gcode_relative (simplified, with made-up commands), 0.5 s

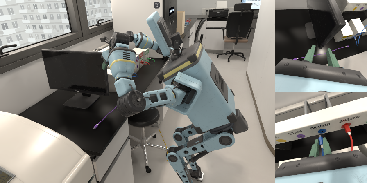R 747 -294 1040, 74 2 -68, 1 -100 -2, 13. L 474 298 1148, 59 -29 -75, -43 -91 1, 39. Base. Camera -68 1191 1504, 34 -82 -45, -93 -36 -6

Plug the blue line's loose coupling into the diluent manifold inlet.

T1 G91 G1 X10.9 Y-6.4 Z-2.4 A0.0 B0.0 C0.0 S0.4
